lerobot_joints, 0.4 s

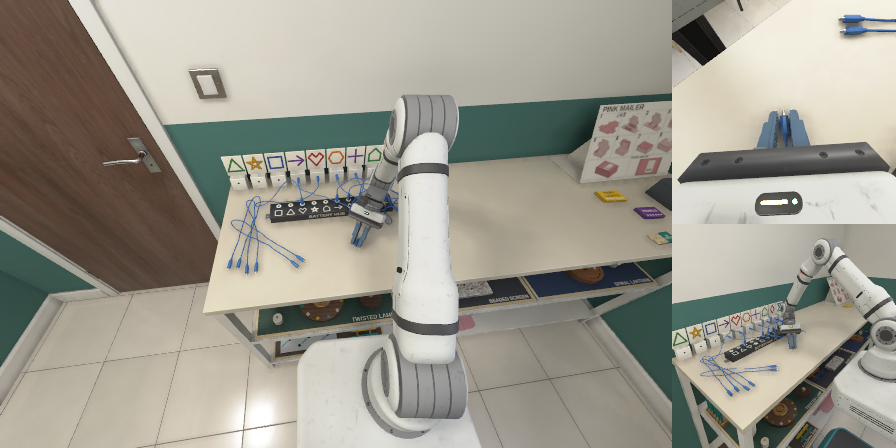R joints 6 46 102 21 70 17, 481 28 16, -53 39 -75, 60 80 0, 15. Torso joints 519. Base. Camera 0 143 687, 64 -6 -76, -9 -100 0
{"j1.pos": 6.3, "j2.pos": 46.3, "j3.pos": 101.9, "j4.pos": 20.6, "j5.pos": 70.1, "j6.pos": 16.6, "grip.pos": 14, "t1.pos": 519.3, "forward.pos": 0.0, "left.pos": 0.0, "turn_left.pos": 0.0}

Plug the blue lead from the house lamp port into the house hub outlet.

{"j1.pos": 6.5, "j2.pos": 46.4, "j3.pos": 101.4, "j4.pos": 20.1, "j5.pos": 69.6, "j6.pos": 16.7, "grip.pos": 23, "t1.pos": 519.1, "forward.pos": 0.1, "left.pos": 0.0, "turn_left.pos": 0.0}
